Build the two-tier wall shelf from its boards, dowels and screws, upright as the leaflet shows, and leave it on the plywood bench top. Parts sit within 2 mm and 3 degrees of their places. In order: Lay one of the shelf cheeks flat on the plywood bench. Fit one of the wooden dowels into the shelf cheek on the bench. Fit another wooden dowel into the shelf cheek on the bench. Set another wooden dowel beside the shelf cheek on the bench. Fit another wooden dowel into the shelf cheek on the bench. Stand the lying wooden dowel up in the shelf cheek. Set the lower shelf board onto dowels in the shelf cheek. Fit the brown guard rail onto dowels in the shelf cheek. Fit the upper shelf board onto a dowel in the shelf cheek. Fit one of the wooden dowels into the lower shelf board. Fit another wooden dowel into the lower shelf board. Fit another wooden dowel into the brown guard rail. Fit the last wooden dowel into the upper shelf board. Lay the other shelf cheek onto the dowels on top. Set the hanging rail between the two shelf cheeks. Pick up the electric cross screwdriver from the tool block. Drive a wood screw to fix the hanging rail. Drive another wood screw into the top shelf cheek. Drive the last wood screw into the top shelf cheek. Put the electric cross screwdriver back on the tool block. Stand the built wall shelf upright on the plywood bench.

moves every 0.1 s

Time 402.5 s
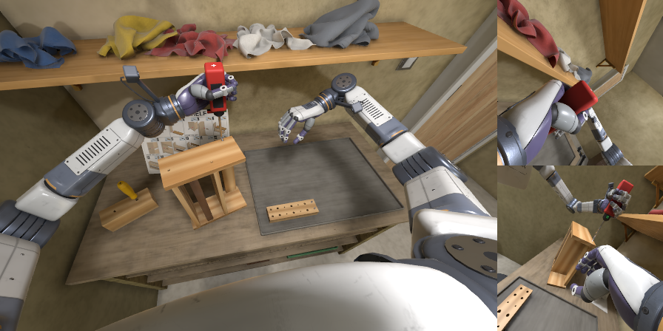C552 R536607362467590472410461479030t515524624i521569625m504569626r488570622l472572609e603585313 L491555353598493483484513402000t522459619i521446620m506457618r489459610l473440610e388587278 E486552

hold
hold
hold
hold
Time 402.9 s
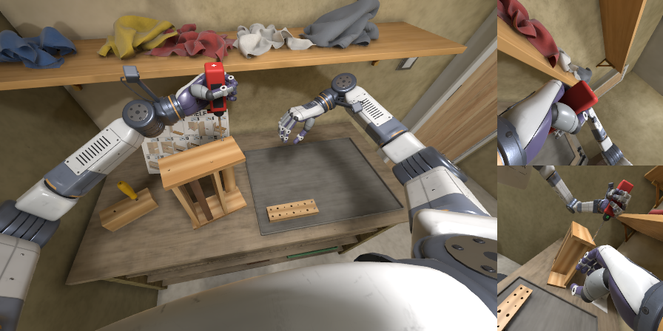C552 R536607362467590472410461479030t515524624i521569625m504569626r488570622l472572609e603585313 L491555353598493483484513402000t522459619i521446620m506457618r489459610l473440610e388587278 E486552

hold
hold
hold
hold
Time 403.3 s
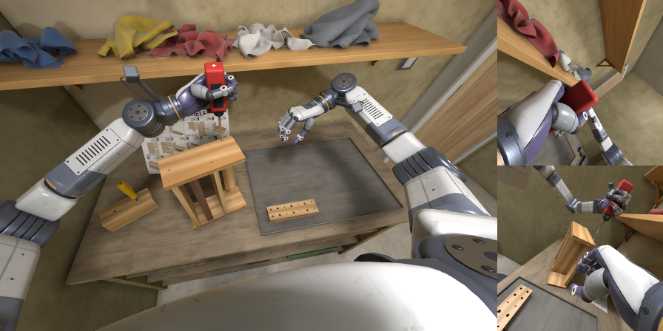C552 R536607362467590472410461479030t515524624i521569625m504569626r488570622l472572609e603585313 L491555353598493483484513402000t522459619i521446620m506457618r489459610l473440610e388587278 E486552

hold
hold
hold
hold
